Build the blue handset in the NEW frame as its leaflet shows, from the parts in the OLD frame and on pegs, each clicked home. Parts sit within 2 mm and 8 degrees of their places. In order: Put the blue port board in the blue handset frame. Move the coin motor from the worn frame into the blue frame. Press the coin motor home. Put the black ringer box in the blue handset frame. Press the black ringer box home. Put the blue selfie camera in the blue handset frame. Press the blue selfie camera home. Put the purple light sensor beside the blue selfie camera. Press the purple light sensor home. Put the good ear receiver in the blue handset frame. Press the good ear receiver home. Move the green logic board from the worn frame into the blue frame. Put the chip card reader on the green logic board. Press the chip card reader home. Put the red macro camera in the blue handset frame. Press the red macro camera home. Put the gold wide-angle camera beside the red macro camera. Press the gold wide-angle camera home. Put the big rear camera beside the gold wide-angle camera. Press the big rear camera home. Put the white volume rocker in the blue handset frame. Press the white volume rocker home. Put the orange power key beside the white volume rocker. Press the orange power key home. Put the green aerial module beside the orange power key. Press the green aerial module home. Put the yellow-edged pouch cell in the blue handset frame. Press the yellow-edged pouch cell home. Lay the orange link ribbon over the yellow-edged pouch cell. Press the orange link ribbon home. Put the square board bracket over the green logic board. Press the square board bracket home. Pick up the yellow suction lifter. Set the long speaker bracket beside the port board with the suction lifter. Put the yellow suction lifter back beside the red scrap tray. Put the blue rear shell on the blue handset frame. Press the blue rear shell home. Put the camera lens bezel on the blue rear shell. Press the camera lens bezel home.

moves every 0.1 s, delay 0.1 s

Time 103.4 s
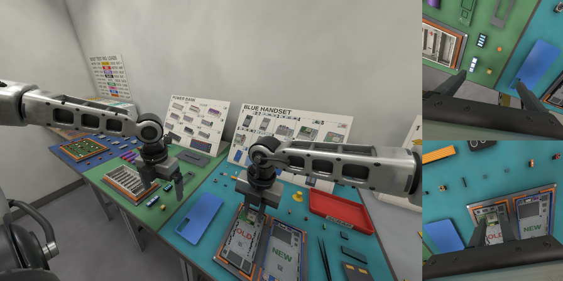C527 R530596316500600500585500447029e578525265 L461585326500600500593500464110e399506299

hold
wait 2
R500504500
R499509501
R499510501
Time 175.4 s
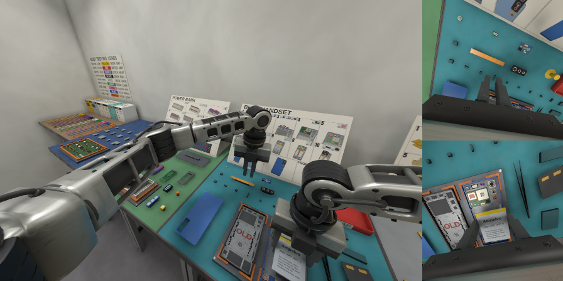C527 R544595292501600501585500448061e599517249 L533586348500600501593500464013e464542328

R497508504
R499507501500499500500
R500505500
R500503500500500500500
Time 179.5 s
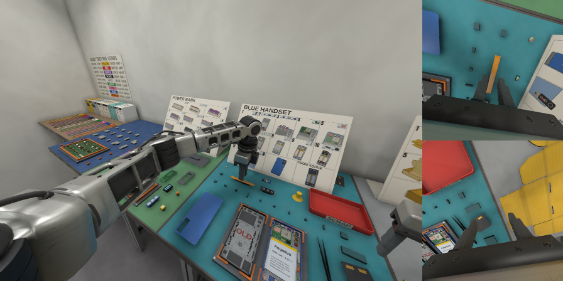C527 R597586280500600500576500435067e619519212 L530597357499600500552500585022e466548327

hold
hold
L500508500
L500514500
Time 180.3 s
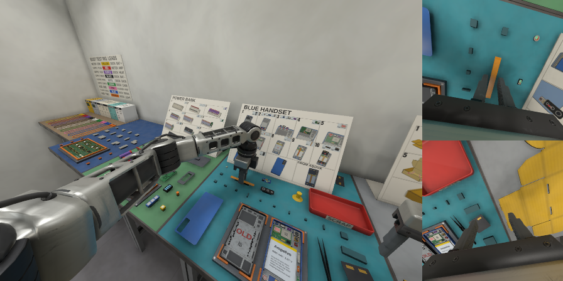C527 R597585280500600500576500435067e619519212 L531602357499600500552500585022e466550326

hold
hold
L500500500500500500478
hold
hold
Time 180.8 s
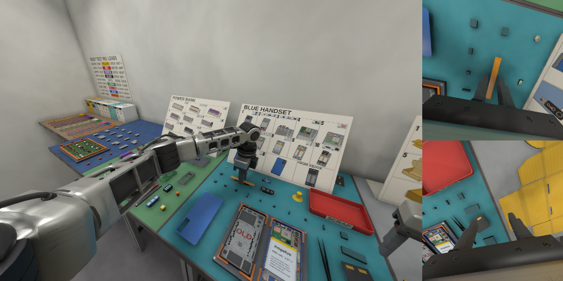C527 R597585280500600500576500435067e619519212 L530602357499600500552500585011e466550326

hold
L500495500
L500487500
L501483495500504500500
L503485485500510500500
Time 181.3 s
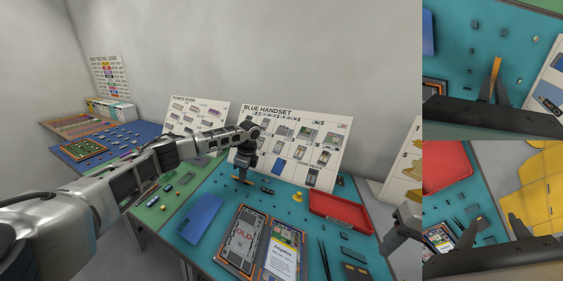C527 R597585280500600500576500435067e619519212 L530598357499600500553500585011e465549327

L504490471500519500500
L506493457500529500500
L508495447500536500500e495500501
L509497444499537500500
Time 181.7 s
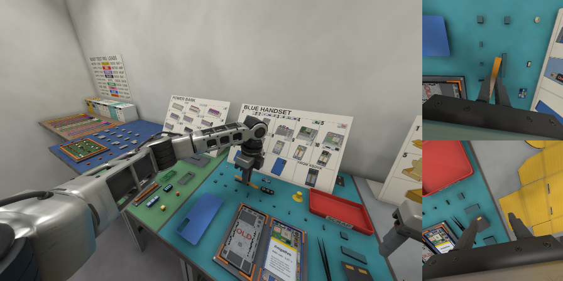C527 R597585280500600500576500435067e619519212 L533594343500600501578500563011e463549327

R500500500 L508499444499537501500
L508501443499538501500
L509501443499538500500
L509501444499537500500
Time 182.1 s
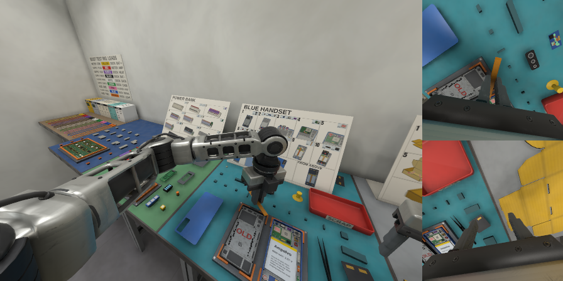C527 R597585280500600500576500435067e619519212 L536593319500600501599500512011e466550326

L508502446500536500500e520500495
L508503448500535500500
L507506457500529500500
L504509470499520500500
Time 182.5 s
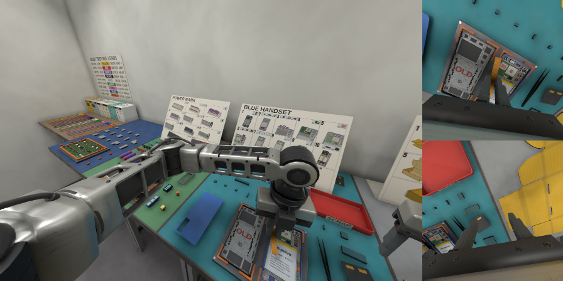C527 R597585280500600500576500435067e619519212 L539595296500600501592500461011e475551324

L502509484499511500500
L501508494
L501507498
L500505500
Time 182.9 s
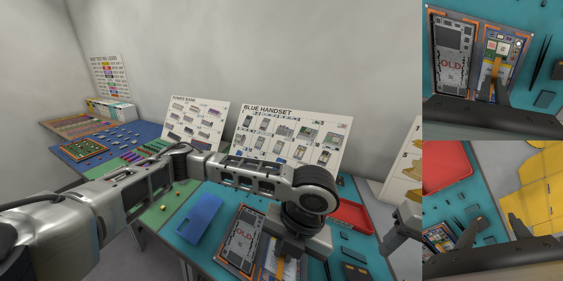C527 R597585280500600500576500435067e619519212 L540598290500600500585500448011e477553323

L500503500
hold
hold
hold
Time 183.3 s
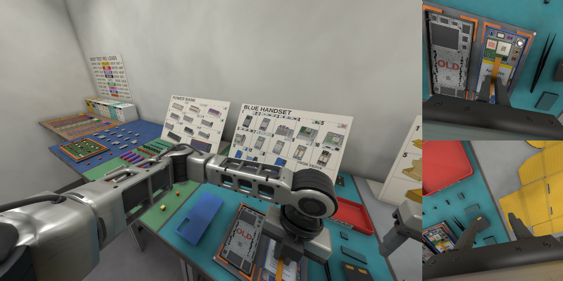C527 R597585280500600500576500435067e619519212 L540599290500600500586500448011e476554322

L500500501500500500510
L500500501500500500506
hold
hold
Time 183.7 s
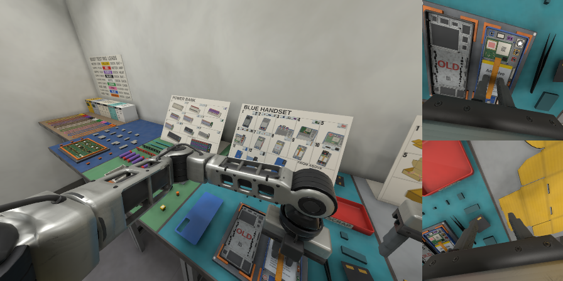C527 R597585280500600500576500435067e619519212 L540599290500600500586500448017e476554322

L500499500
L500497500
L503497498
L508498494
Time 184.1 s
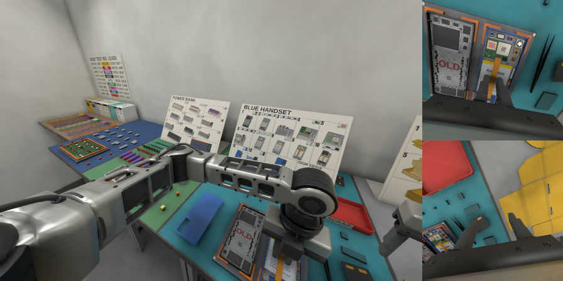C527 R597585280500600500576500435067e619519212 L541599290500600500586500448017e477553322

L509500494
L505502496
L502504499
L500505500
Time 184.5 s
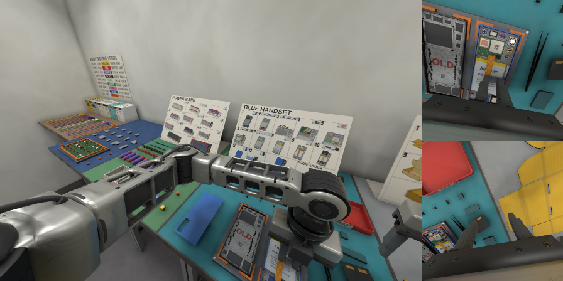C527 R597585280500600500576500435067e619519212 L543599288500600500586500448017e480554321

L500505500
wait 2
L500499500
R498501500500499500500 L499493501
R490505501500493500500 L492490505
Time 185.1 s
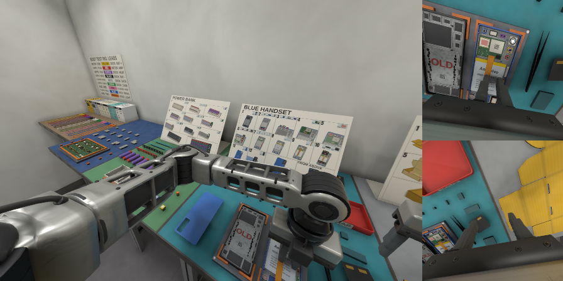C527 R597586280500600500576500435067e619519212 L543599288500600500586500448017e480554321

R479510502500486500500 L482491511500499500500
R468519503500478500500 L468491519500497500500
R463526502500475500500 L458488526500496500500
R471522501500481501500e495504518 L453487529500495500500e447490512
